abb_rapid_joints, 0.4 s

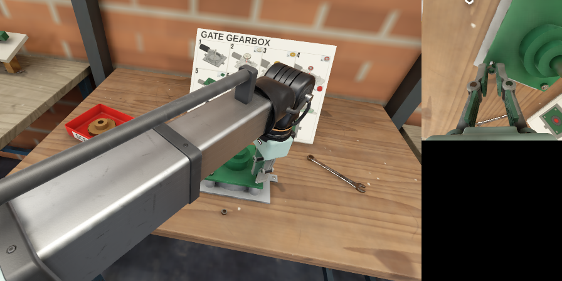R joints 4 90 123 123 0 -90 -153, 754 -49 81, 0 0 -100, 52 86 0, 12. Torso joints 682. Base. Camera 384 -172 512, 59 44 -68, 64 -76 6
MoveAbsJ [3.9,89.7,123.2,123.2,-0.2,-89.8,-152.7], vmax, fine, tool0;
g_MoveTo 12.3;
Set_torso [682.2];
Set_base [0.0,0.0,0.0];

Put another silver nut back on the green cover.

MoveAbsJ [3.9,89.0,123.3,123.3,-0.1,-89.1,-152.8], vmax, fine, tool0;
g_MoveTo 0.0;
